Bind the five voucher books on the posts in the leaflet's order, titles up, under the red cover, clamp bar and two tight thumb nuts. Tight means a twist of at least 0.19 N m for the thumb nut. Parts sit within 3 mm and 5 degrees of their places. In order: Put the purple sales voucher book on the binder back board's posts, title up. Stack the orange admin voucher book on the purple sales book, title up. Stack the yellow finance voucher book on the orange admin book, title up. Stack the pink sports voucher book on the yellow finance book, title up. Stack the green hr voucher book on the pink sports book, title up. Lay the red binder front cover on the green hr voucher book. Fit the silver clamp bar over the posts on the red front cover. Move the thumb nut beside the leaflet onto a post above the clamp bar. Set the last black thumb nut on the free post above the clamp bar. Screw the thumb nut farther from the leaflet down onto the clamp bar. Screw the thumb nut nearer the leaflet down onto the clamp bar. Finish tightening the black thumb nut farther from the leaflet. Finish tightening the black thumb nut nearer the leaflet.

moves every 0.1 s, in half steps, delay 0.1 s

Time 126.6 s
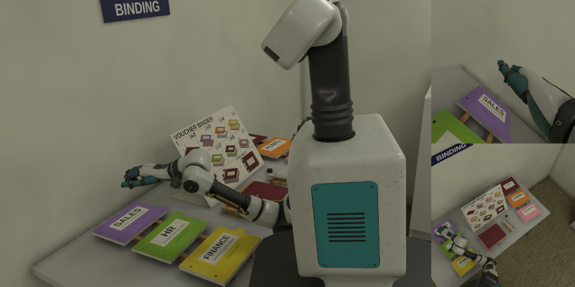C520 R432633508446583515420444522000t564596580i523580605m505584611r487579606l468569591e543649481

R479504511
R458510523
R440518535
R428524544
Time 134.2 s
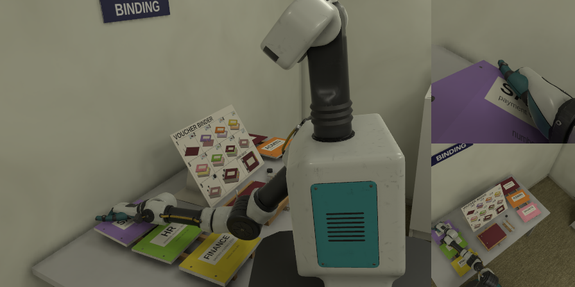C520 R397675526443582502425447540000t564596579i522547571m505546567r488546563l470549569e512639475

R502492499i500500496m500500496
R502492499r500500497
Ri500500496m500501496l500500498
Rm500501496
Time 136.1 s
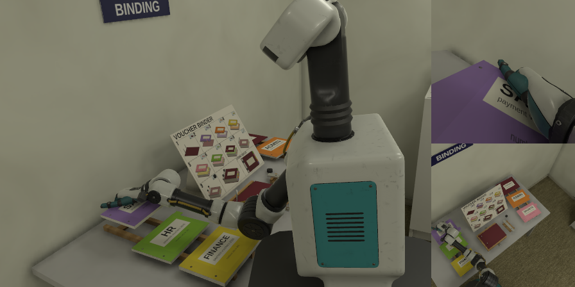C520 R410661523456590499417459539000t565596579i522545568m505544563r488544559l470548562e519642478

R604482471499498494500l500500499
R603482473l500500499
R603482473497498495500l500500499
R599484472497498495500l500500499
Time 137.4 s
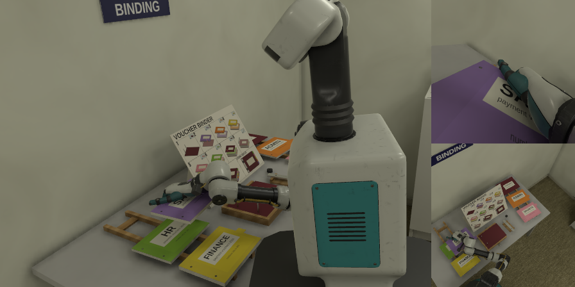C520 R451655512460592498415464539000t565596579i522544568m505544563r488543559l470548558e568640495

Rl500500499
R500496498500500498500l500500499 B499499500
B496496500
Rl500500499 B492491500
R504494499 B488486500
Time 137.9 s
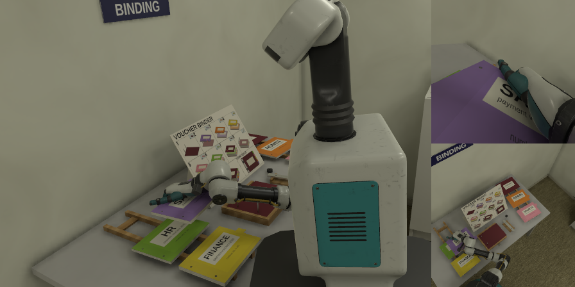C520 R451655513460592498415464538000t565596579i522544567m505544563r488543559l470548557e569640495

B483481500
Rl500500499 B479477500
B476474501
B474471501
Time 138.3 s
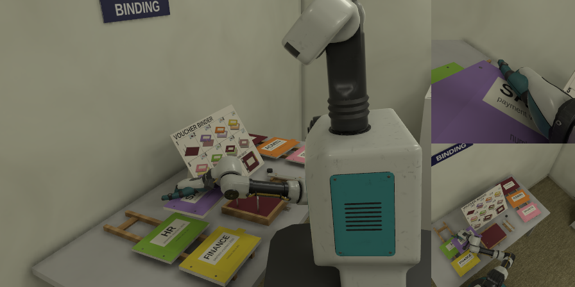C520 R461655520460592498415464539000t565596579i522544567m505544563r488543559l470548557e578639502

Rl500500499 B472468500
Rm500501496 B470467500
B469465500
Rl500500499 B468464500
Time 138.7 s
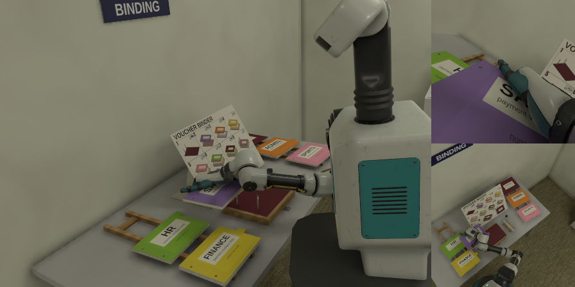C520 R476655530460592498415464538000t565596579i522544567m505544563r488543559l470548556e591640511

B469465500
B469466501
Rl500500499 B471468500
B473470500
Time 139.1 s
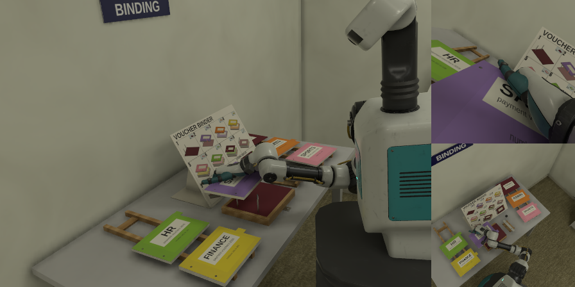C520 R492655541460592498415464538000t565596579i522544567m505544563r488543559l470548556e607640523

B475472500
B479476500
Rl500500499 B482480500
B486484500
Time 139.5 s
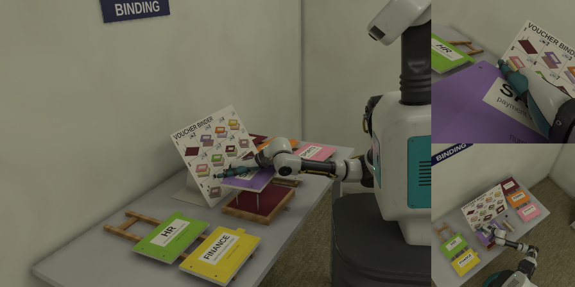C520 R504655550460592498415464538000t565596579i522544567m505543563r488543559l470547556e620640532

B490489500
B495494500
hold
hold
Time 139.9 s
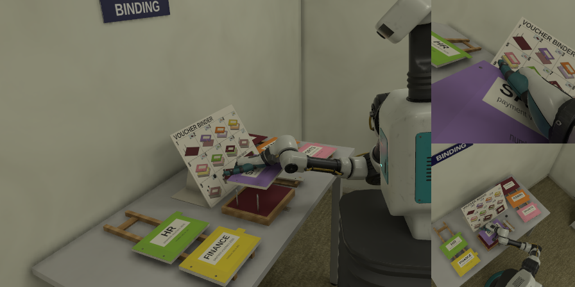C520 R509655553460592498415464538000t565596579i522544567m505543563r488543559l470547556e626640536

hold
hold
hold
hold
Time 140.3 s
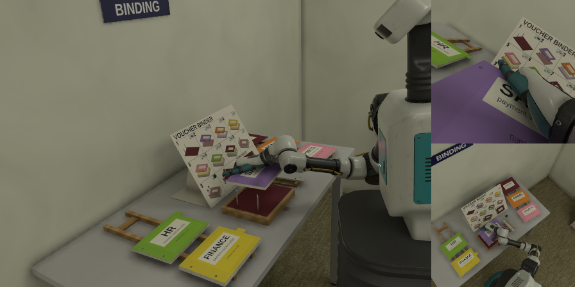C520 R508655553460592498415464538000t565596579i522544567m505543563r488543559l470547556e626640536

hold
hold
R500498498
R500502498500500500500
R500506498501502502500
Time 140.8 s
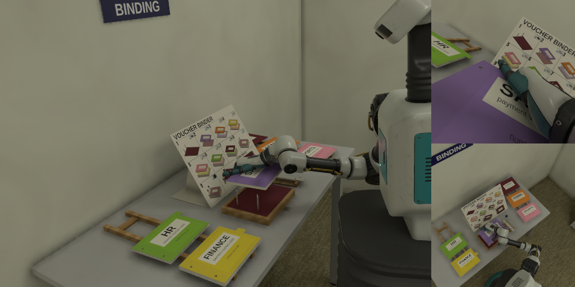C520 R508655553460592498415464538000t565596579i522544567m505543563r488543559l470547556e626640536

R499508496
R499508496501502502500
R499506498
R500508498500502502500
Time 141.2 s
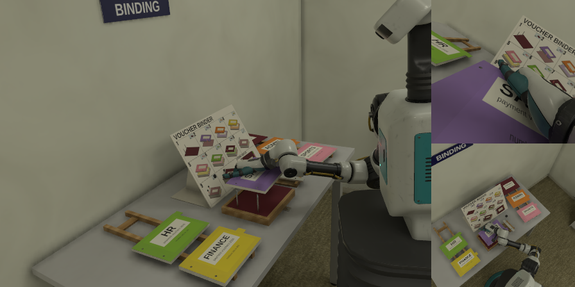C520 R508658553458591499416462539000t565596579i522544567m505543563r488543559l470547556e626642533

R500506498
R500506498
R500504498l500500499
R500504498
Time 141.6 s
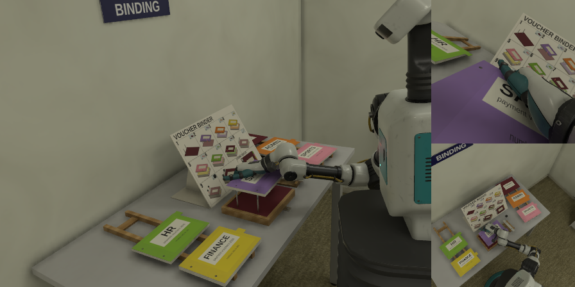C520 R508660553457590499417461540000t565596579i522544567m505543563r488543559l470547556e626643531

R500504498
R501506496
R501506496
R500506498
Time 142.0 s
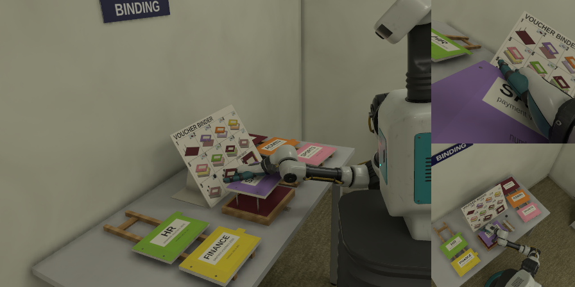C520 R508662553457590499417461540000t565596579i522544567m505543563r488543559l470547556e626644530

R500506500502500499500
R502506499
R502506499503500497500
R502506499
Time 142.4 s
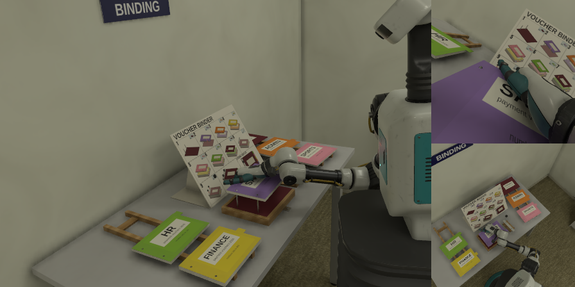C520 R508664553457590500417461539000t565596579i522544567m505543563r488543559l470547555e626645528

R500506498503500497500
R500508498
R500508498502500499500
R502506499502500499500
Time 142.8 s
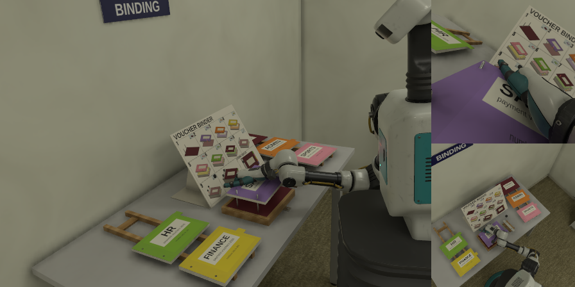C520 R508667554459591502416461538000t565596579i522544567m505543563r488543559l470547555e626646526

R502506499503500497500
R502506500
R500506500503500497500
hold
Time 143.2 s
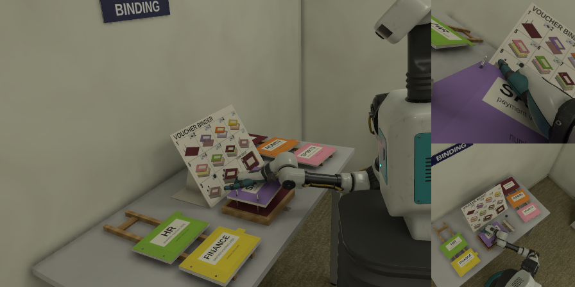C520 R508669554459591503416461538000t565596579i522544567m505543563r488543559l470547555e625647525

hold
hold
R501496496500500500500i500500498m500501498r500500499l500499500
R500496498i500504514m500503517r500501516l501499512
Ri500520530m500523541r499519540l500508527
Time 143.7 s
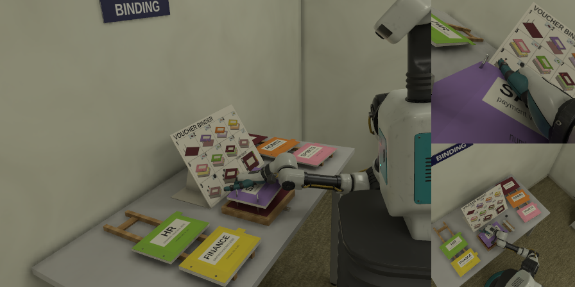C520 R508670554460591504416461537000t565596579i522544568m505543564r488543559l471546556e625647524

Ri501534533m500540544r499531542l498519531
Ri501531522m500538529l497522521
Rm500524510r499517509l498518510
Ri501507502m500510502r499510503l499508503
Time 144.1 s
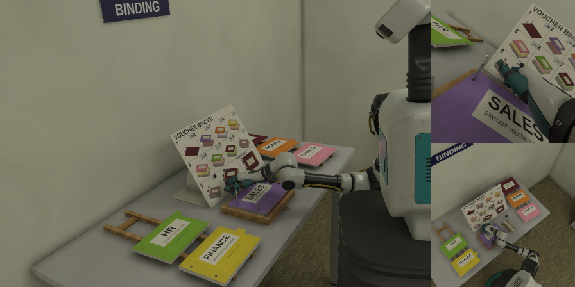C520 R508669554460591504416461537000t564596580i523577604m505581611r487571604l469565589e625647524

Rm500502500l500502501
Ri500501500m500499500
Rr500501500
R499496498
R498496500
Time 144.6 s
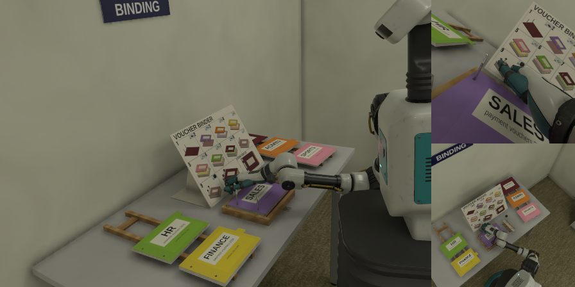C520 R508670554460592504416462537000t564596580i523580605m505584611r486578606l469569591e625647524

R498498501
R498498501
R498496500
R498496500
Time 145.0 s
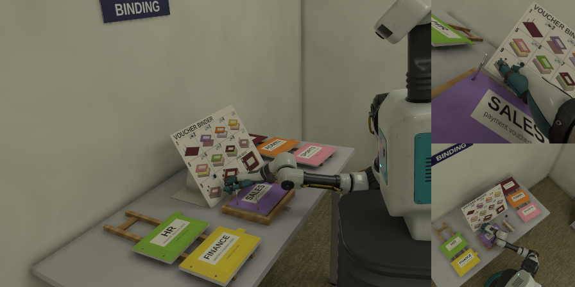C520 R507670554460592504416462537000t564596580i523580605m505584611r486578606l469569591e624647524

R496496499
hold
R498498500
R498498501
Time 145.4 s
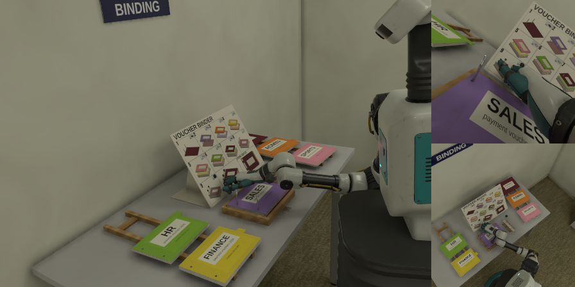C520 R507669555460592504416462537000t564596580i523580605m505584611r486578606l469569591e623648524

R496496501
R496496501
R496496501
R496496501
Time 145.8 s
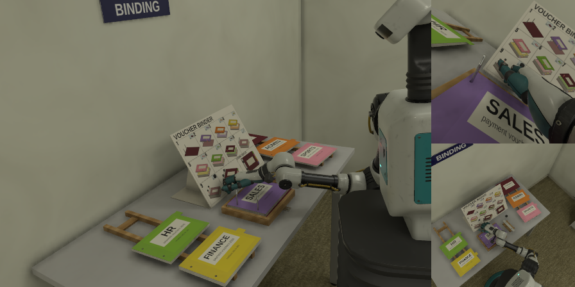C520 R506670555460592504416462537000t564596580i523580605m505584611r486578606l469569591e623648524

R496496501
R496498501
hold
hold
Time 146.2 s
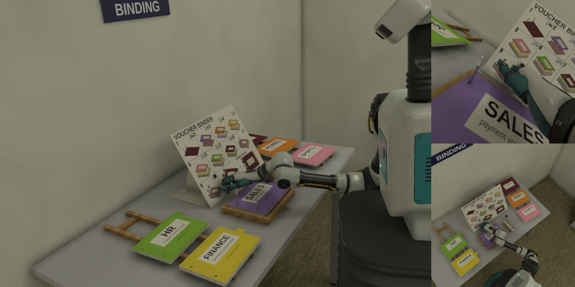C520 R505670556460592504416462537000t564596580i523580605m505584611r486578606l469569591e621648525

hold
R500486498
R500476498
R500470502507504506500
R499476504512506509500
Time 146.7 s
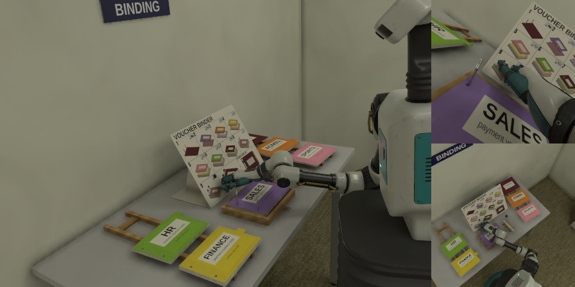C520 R505668556460592504416461537000t564596580i523580605m505584611r486578606l469569591e621647525

R501486506519510515500
R501496506522512518500
R501502506520510513500
R498500501514506510500
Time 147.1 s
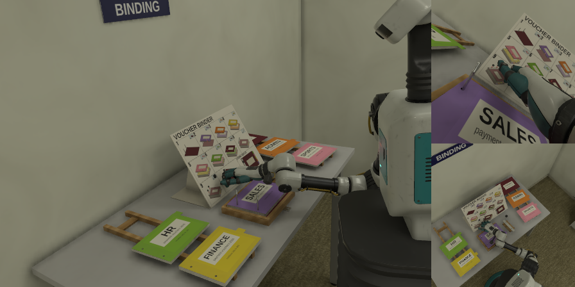C520 R505665558452586517422449538000t564596580i523580605m505584611r486578606l469569591e623650520

hold
hold
hold
hold
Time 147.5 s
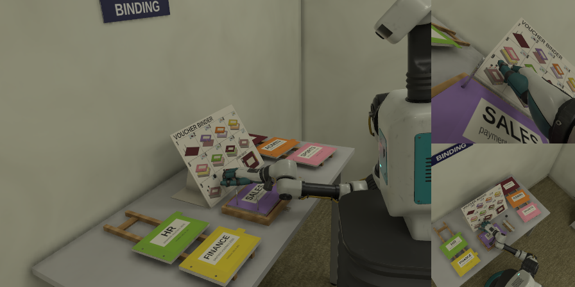C520 R504665559449583524426444536000t564596580i523580605m505584611r486578606l469569591e623651517

hold
B499498500
B498494500
R502498500 B496489500
B494485500
B493481500
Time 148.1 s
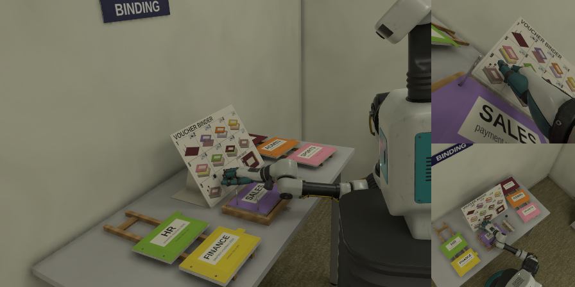C520 R505665561449583524425444536000t564596580i523580605m505584611r486578606l469569591e624651520

B491477501
B490473501
B489469501
B488466500
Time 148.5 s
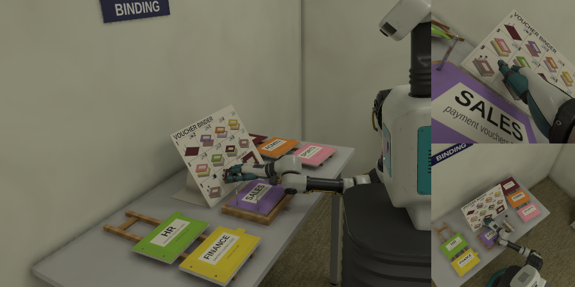C520 R511665569449583524425444536000t564596580i523580605m505584611r486578606l469569591e630651528

R500496498 B486463500
B485461501
B484458501
B483457501
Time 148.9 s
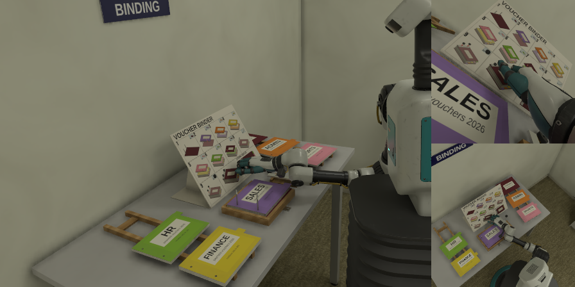C520 R519665583449583524425444536000t564596580i523580605m505584611r486578606l469569591e638651542

B483455501
B482453501
B482452501
B483453501
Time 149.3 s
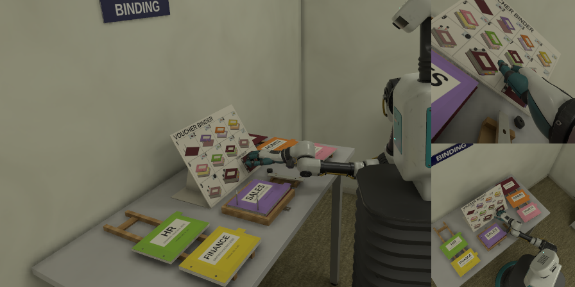C520 R530665600449583524425444536000t564596580i523580605m505584611r486578606l469569591e649651559

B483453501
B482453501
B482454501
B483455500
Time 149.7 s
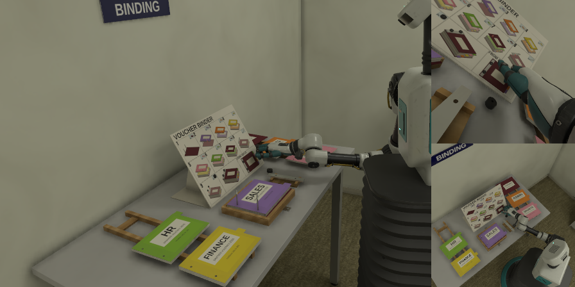C520 R542665617449583523425444536000t564596580i523580605m505584611r486578606l469569591e661651577

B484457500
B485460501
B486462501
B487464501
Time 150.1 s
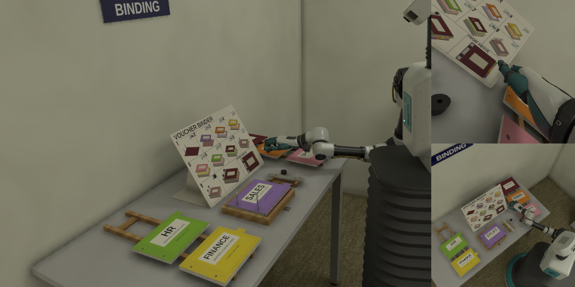C520 R552665634449583523425444535000t564596580i523580605m505584611r486578606l469569591e671651593

B488468500
B489471500
B491475501
B492479501
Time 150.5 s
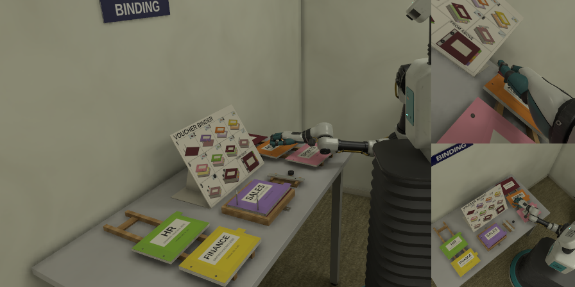C520 R560665646449583523425444535000t564596580i523580605m505584611r486578606l469569591e679651606

B493484500
B495488500
B497492500
B499496500
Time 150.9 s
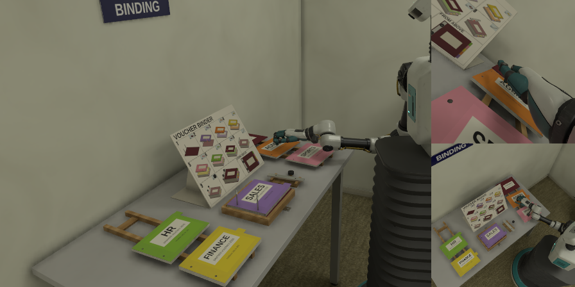C520 R565665653449583523425444535000t564596580i523580605m505584611r486578606l469569591e683651612

hold
hold
hold
hold
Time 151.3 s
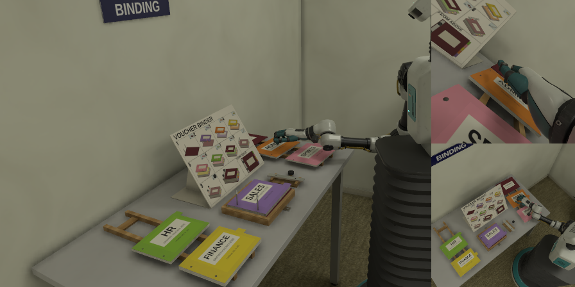C520 R565665653449583523425444535000t564596580i523580605m505584611r486578606l469569591e684651613

R495496505
R485496513
R467496525
R454496536
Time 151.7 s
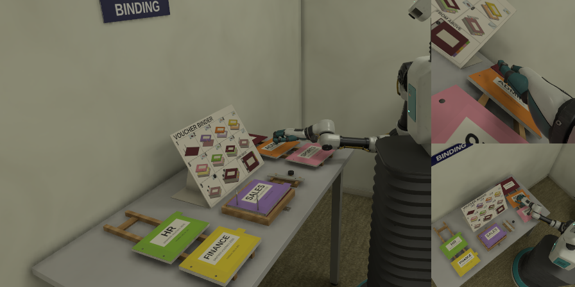C520 R563665655449583523425444535000t564596580i523580605m505584611r486578606l469569591e682651614

R442496546
R438496551
R439496549502502500500
R447496543
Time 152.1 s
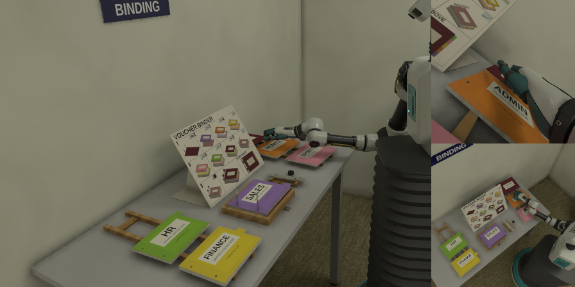C520 R552665664449583523425444535000t564596580i523580605m505584611r486578606l469569591e669650617

R462496530
R479494518
R492494506
hold
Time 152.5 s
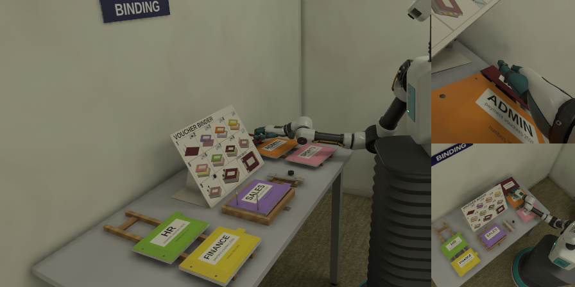C520 R543665671449583524425444535000t564596580i523580605m505584611r486578606l469569591e659648619

hold
R500508498
R500520498
R500532498501500502500
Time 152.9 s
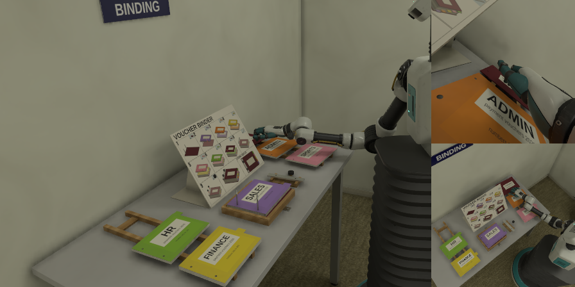C520 R543667672449583524425444535000t564596580i523580605m505584611r486578606l469569591e658648618

R500534500
R504532499502500499500
R505522497503500495500
R505518495506498493500
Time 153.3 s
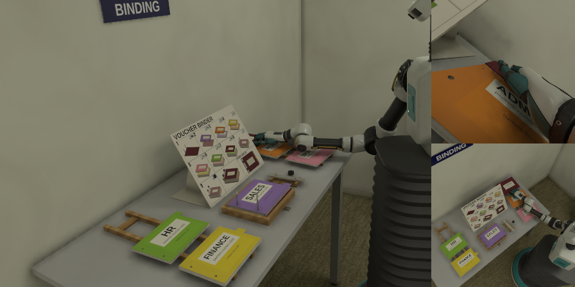C520 R543674672449582525425443535000t564596580i523580605m505584611r486578606l469569591e657648616

R505514495506496493500m500486492r501486492l500499499
R503506497503496495500
R500498498500496498500i500497498r501491494l500497498
R498494500500496500500i500493495m500496498r500497498l500495496
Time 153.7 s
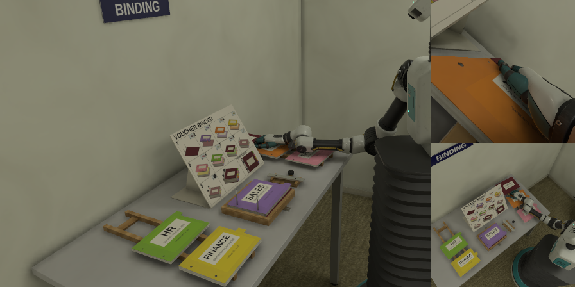C520 R544677672452584526422446531000t564596580i523580605m505571604r487566598l468569591e657649616

R497494497500496500500t497501500i500493495m500496497r500497497l501495496
R497496497500496500500t496502499i500494497m500495497r500496497l501496497
R497496495500496500500t495502499i500495497m500496497r500497497l501497498
R499498496500494500500t495503499i500495497m500496497r500497497l500497498
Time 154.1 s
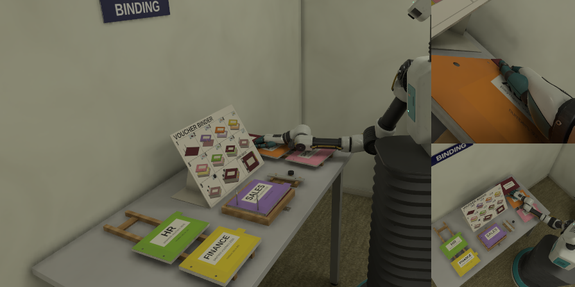C520 R543677672452584524421446529000t561597579i523573600m505566601r488562595l469563586e656648616

R499500494t495502499i500495497m500496496r500497497l500497498
R501502494498496501500i500495496m500496496r500497497l500497498
R500502492493498502500i500495496m500496496r500497496l500497498
R500498490488502505500t499501500i500495496m500496495r500497496l501497497
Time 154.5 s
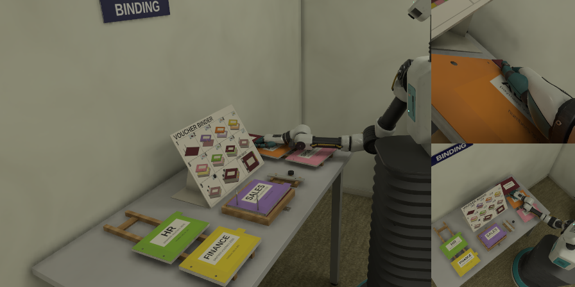C520 R543677671450584521421446528000t555599578i522567596m505561596r487558591l469560584e656648617

R500492490486506505500i500495496m500496495r500497496l501497497
R500492490486508507500i500495495m500496495r500497496l500497497
R498490491486508507500m500497496
R498492493486510507500i500497497m500497496r501498497
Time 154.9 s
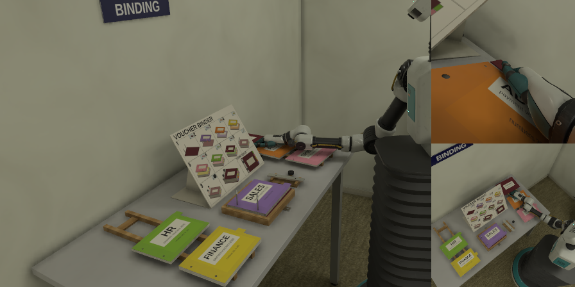C520 R542677670448584515424446537000t555600578i522561590m505556589r487555586l470556580e657648617

R498490493486514507500i500497497m500498496r501498497l500499499
R499492494488516507500i500497497m500498496r500498497
R499492494490516506500t499500499
R501494496493510504500i500498498m500499498r500499498
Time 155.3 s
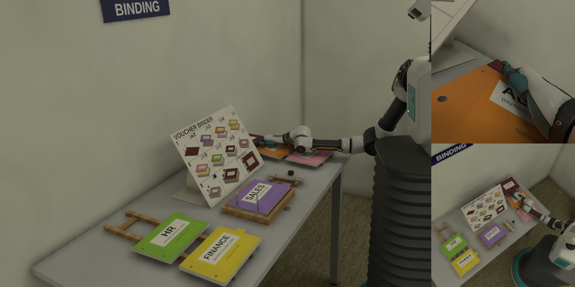C520 R541676669445583512431447549000t555600578i522558587m505553584r488552582l470555579e656649615

R500494498m500499498
R502494499
Ri500499498m500499498r500499499
R500492498m500499498
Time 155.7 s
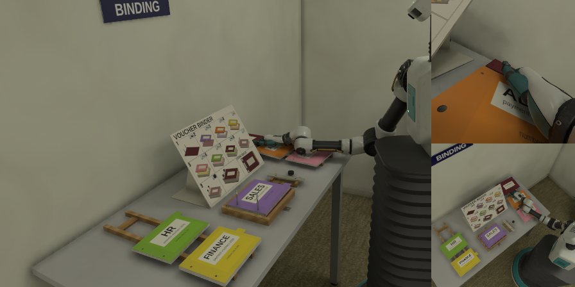C520 R541676668444582512433447552000t554600577i522556586m505552582r488551581l470555579e656649614

Rr500499499
Ri500499498m500499498r500499499
R503494497r500499499
Rm500499498r500499499
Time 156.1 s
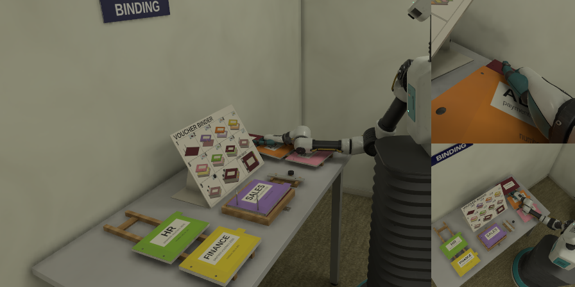C520 R541675668444582512433447552000t554600577i522555584m505551580r488550579l470555579e656649614

R502494499i500499498r500499499
R500494498m500499498r500499499
R500492498r500499499
Ri500499498m500500498r500499498
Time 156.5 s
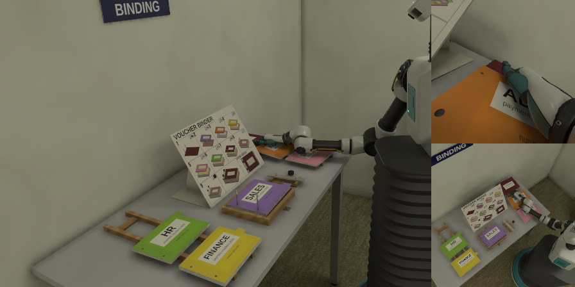C520 R541675668444582512433447552000t554600577i522554582m505550578r488549578l470555579e656649614

Rm500500498
R502494499
Ri500499498m500500498r500499498
hold
